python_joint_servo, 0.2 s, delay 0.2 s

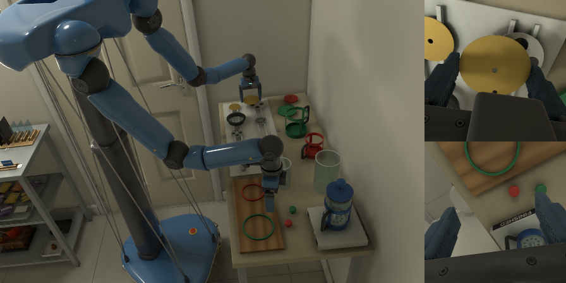R joints -2 30 77 0 -107 2, 607 -197 192, 0 0 -100, 0 100 0, 94. L joints 52 21 66 0 -87 55, 376 598 54, 0 0 -100, 96 29 0, 86. Torso joints 845. Base. Camera 741 -1016 1136, -28 72 -63, 96 26 -12
right.servo_j([-0.037, 0.523, 1.349, 0.000, -1.872, 0.037])
right.gripper.move(0.094)
left.servo_j([0.914, 0.374, 1.151, 0.002, -1.523, 0.955])
left.gripper.move(0.086)
torso.move(0.845)
base.move(0.000, 0.000, 0.000)

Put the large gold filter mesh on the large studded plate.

right.servo_j([-0.037, 0.524, 1.346, 0.000, -1.871, 0.037])
left.servo_j([0.882, 0.455, 0.994, 0.001, -1.447, 0.986])
left.gripper.move(0.083)
